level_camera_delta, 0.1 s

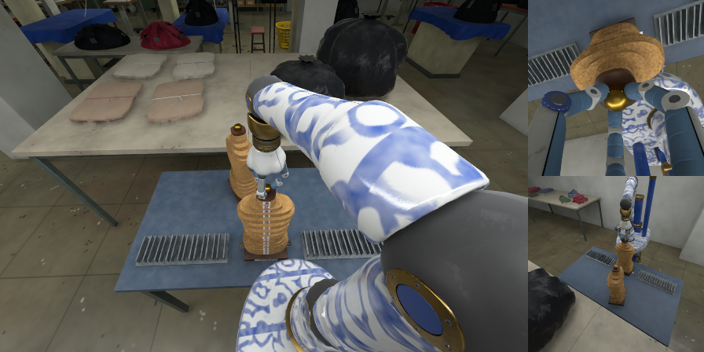R 6 424 334, 0 100 0, 71 0 -70, 22, tips 0 -17 147, 17 10 146, -18 9 146. Base. Head -7 49. Camera 807, 0 75 66, 100 0 0

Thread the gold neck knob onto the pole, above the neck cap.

R500501499500463500501t500499500i501500500m500501500 B500500500 E500500
